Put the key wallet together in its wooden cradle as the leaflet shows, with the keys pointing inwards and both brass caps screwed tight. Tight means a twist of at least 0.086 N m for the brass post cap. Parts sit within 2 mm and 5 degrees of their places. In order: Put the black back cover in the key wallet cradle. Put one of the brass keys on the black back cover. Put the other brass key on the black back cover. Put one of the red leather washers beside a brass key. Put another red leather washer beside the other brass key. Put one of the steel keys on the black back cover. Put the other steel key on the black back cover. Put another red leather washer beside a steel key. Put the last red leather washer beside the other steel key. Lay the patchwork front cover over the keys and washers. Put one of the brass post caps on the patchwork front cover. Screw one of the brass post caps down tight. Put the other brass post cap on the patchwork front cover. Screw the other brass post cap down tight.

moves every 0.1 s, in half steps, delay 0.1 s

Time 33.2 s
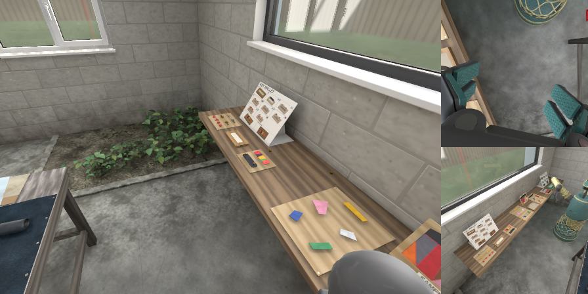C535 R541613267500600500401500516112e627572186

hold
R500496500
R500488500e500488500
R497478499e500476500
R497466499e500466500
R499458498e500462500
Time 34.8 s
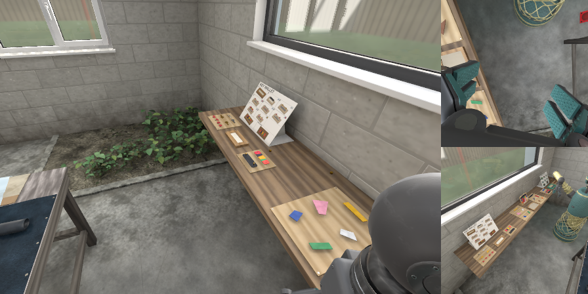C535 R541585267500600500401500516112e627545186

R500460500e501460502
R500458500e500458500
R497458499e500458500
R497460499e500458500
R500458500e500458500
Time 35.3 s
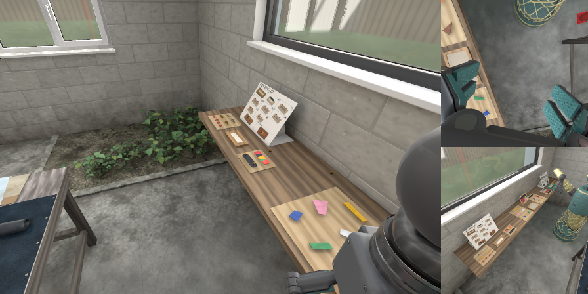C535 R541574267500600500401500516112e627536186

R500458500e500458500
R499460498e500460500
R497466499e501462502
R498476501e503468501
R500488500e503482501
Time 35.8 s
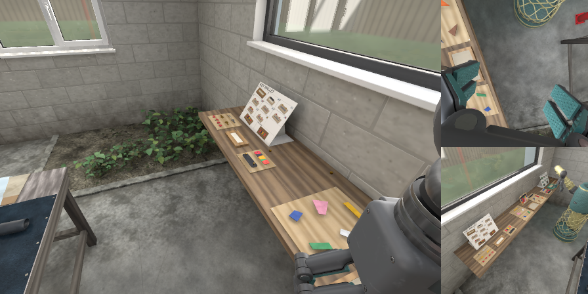C535 R541564267500600500401500516112e627523186

hold
hold
hold
hold
hold
B503500504
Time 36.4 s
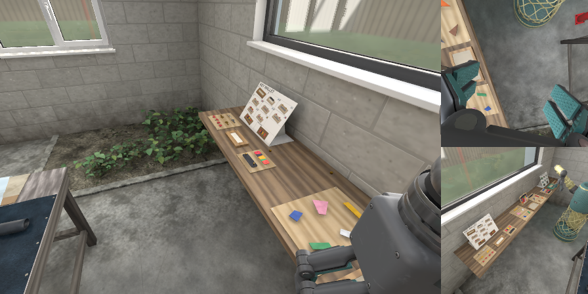C535 R541563267500600499401500516112e627523186

B511500515
B521501529
R494504510 B531501542
B540502552
B547503562
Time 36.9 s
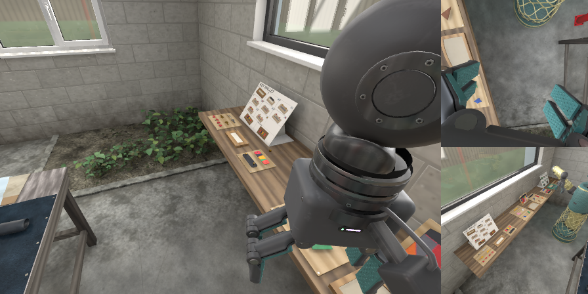C535 R523563285500600500400500503112e619523216

R497500502 B552503568
B554503570
B554504572
B552503570
B548503562
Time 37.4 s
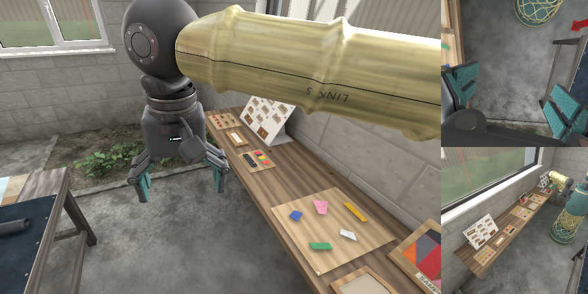C535 R477564317500600499403500477112e588522275

B542502555
B533502543
B523501531
R503496494 B513501516
R506496494 B505500505
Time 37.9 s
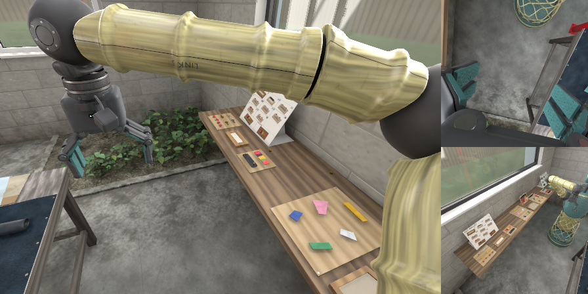C535 R449564329500600499407500463112e565522303

B503500501
B507500500
B511500500
B514500500
B518500500
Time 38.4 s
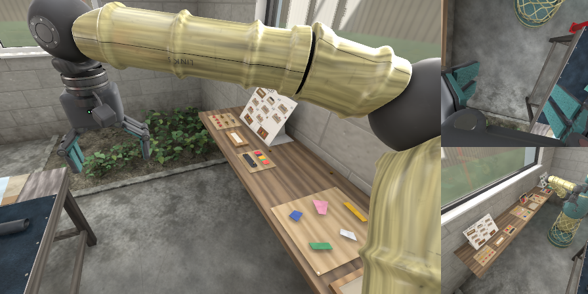C535 R448564333500600499407500463112e564523308

B522500499
B526500499
B529500499
B533500499
B536500499
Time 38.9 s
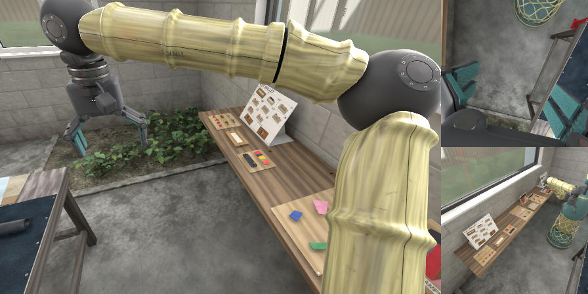C535 R442563346500600499407500463112e558523322

B540500500
B543500500
B546500500
R500500500 B549500500
B552500500
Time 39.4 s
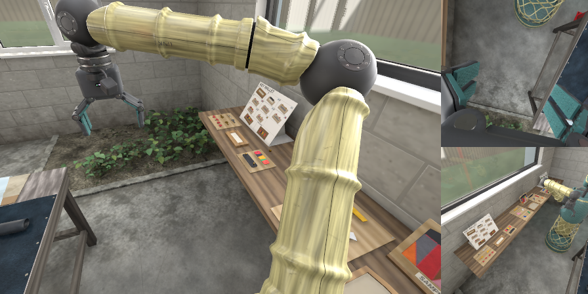C535 R435563366500600499407500463112e551523339

B554500500
B557500500
B559500500
B561500500
B564500500
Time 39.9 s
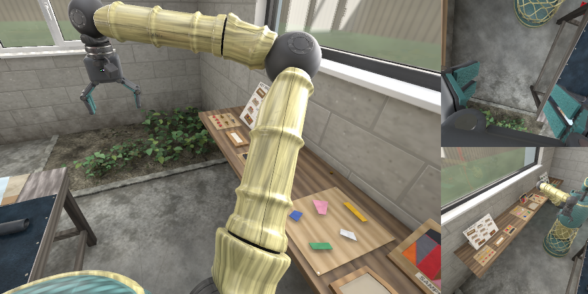C535 R423563395500600499407500463112e540523367

B566500500
B567500500
B568500500
B570500500
B571500500
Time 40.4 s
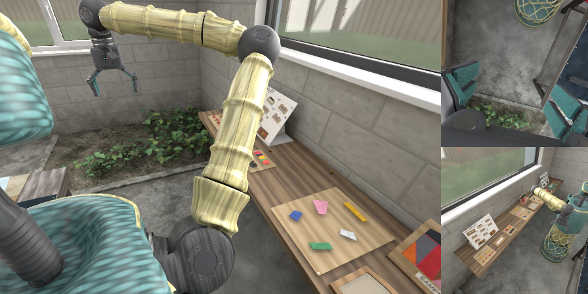C535 R408563433500600500407500463112e524523408

B572500500
B573500500
B573500500
B573500500
B574500500
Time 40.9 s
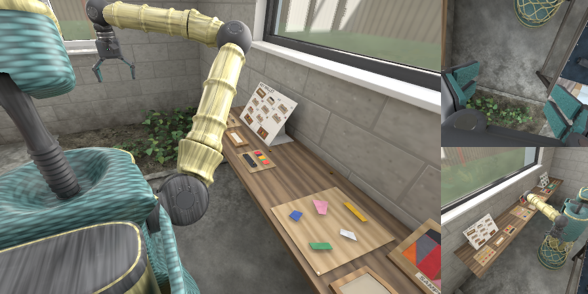C535 R393563470500600499407500463112e509523445

B574500500
B574500500
B573500500
B572500500
B571500500
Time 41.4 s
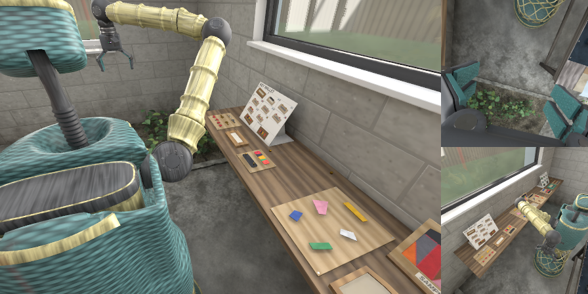C535 R378563508500600499407500463112e494523483

B571500500
B570500500
B568500500
B566500500
B564500500
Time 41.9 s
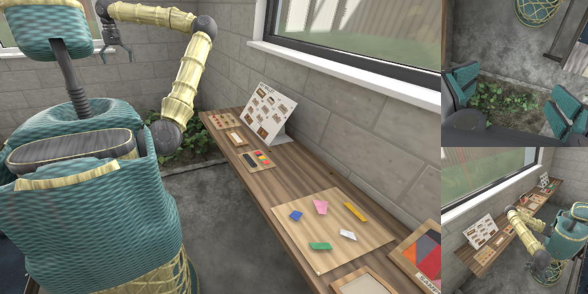C535 R364564543500600499407500463112e480523518

B562500500
B560500500
B558500500
B556500500
B553500500
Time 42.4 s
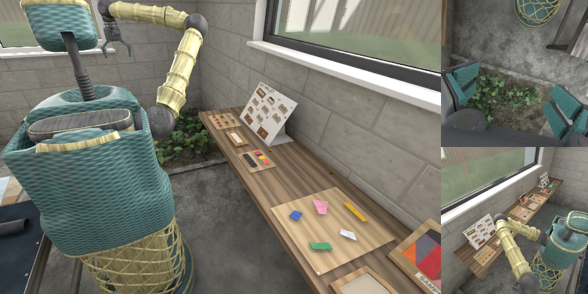C535 R352563573500600499407500463112e468523549

B550500500
B548500500
B545500500
B541500500
B538500500
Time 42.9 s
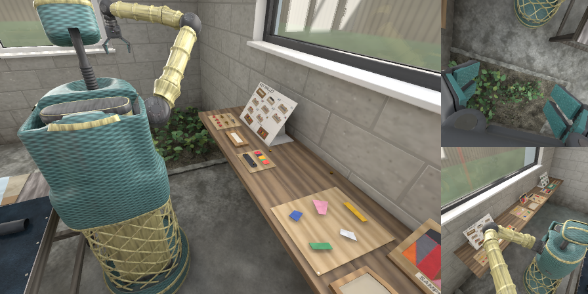C535 R342564597500600499407500463112e458523572

B535500500
B531500500
B527500500
B524500500
B521500500
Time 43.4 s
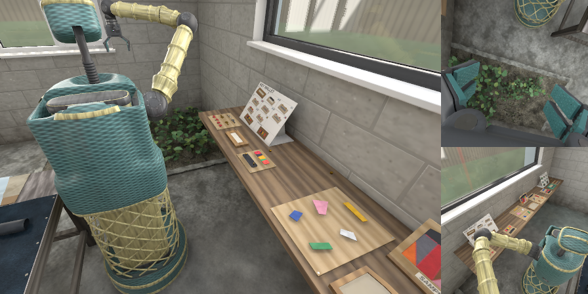C535 R336563612500600499407500463112e452523588

B517500500
B513500500
B509500500
B505500500
hold
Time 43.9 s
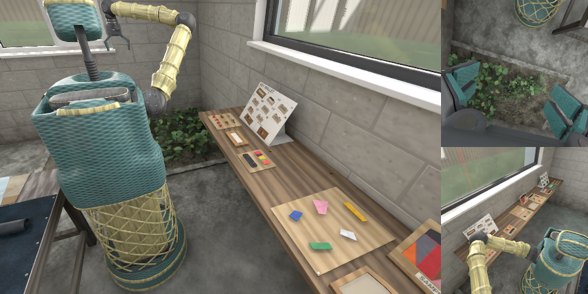C535 R334564618500600499407500463112e450523593

B501500496
B501500489
B502500481
B502500475
R502498499 B503500468
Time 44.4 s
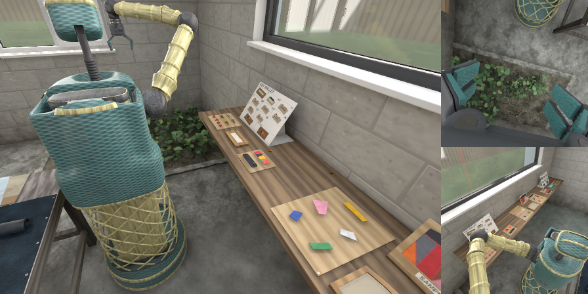C535 R342564621500600499405500468112e456523590

R502498499 B504500461
B505500455
B506500449
R502500499 B506500444
B506500439
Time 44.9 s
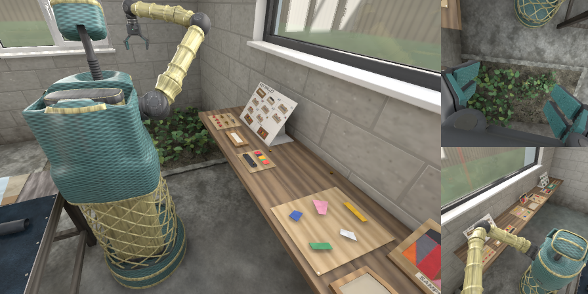C535 R370563626500600499401500485112e477523575

B507500434
B508500429
B508499426
B509499423
B509499421
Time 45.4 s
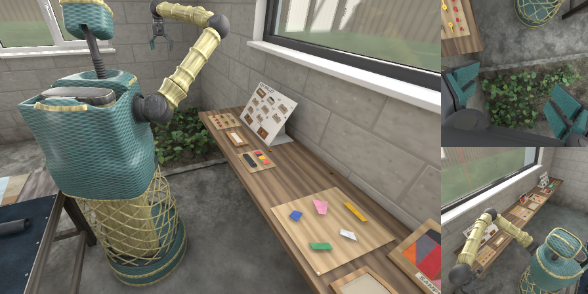C535 R408564625500600499400500510112e497523553

B509499419
B509499418
B509499417
B509499417
B509499418
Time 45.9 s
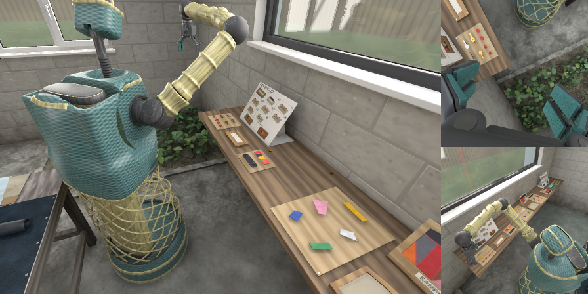C535 R459563607499600500410500543112e520523505

B509499419
B509499420
B508499423
B508499426
B508499429
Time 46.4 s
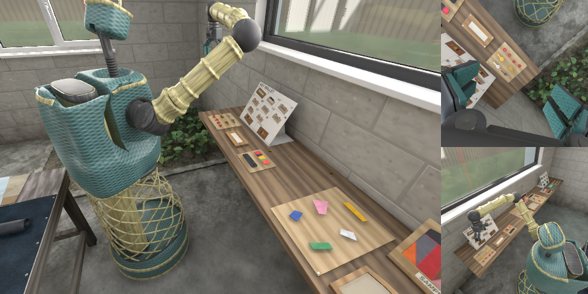C535 R497563578499600500426500568112e524523463

B507499433
B506499438
B506499442
B506499447
B505499454
